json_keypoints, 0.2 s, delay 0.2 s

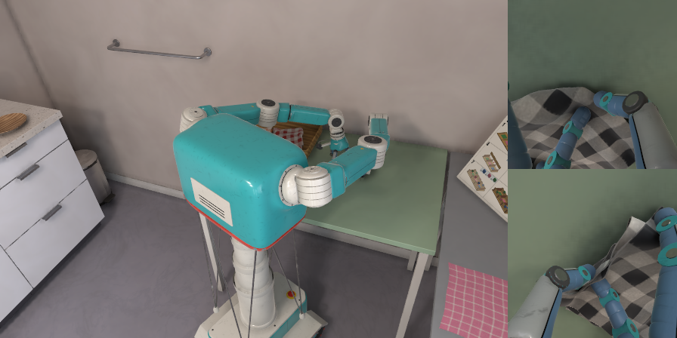R 614 -156 29, 0 0 -100, -8 100 0, 0, tips 0 -5 123, 76 0 122, 0 7 121, -75 0 122. L 561 -32 14, 3 -18 -98, -20 96 -18, 10, tips 0 11 123, 96 0 108, 0 -12 124, -92 0 112. Base. Camera -613 -785 1095, 51 59 -62, 70 -71 -9
{"right": {"points": [613.6, -156.0, 148.7, 614.4, -166.5, 28.7, 612.8, -146.5, 28.6], "thumb": [0.0, -4.8, 122.6], "index": [75.6, 0.0, 121.8], "middle": [0.0, 6.5, 120.7], "ring": [-75.3, 0.0, 122.2]}, "left": {"points": [556.9, -11.2, 132.2, 557.8, -18.1, 11.5, 563.8, -46.6, 16.8], "thumb": [0.0, 11.2, 122.9], "index": [96.1, 0.0, 108.3], "middle": [0.0, -11.8, 123.6], "ring": [-92.3, 0.0, 112.0]}, "base": [0.0, 0.0, 0.000]}

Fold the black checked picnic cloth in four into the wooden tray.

{"right": {"points": [613.8, -156.0, 148.7, 614.7, -166.5, 28.8, 613.0, -146.6, 28.7], "thumb": [0.0, 12.2, 110.6], "index": [75.0, 0.0, 121.4], "middle": [0.0, -14.5, 105.5], "ring": [-75.2, 0.0, 122.3]}, "left": {"points": [557.2, -12.1, 130.4, 559.2, -23.7, 10.5, 563.2, -42.9, 14.1], "thumb": [0.0, -5.3, 113.2], "index": [90.9, 0.0, 112.6], "middle": [0.0, 11.4, 108.5], "ring": [-89.2, 0.0, 114.0]}}
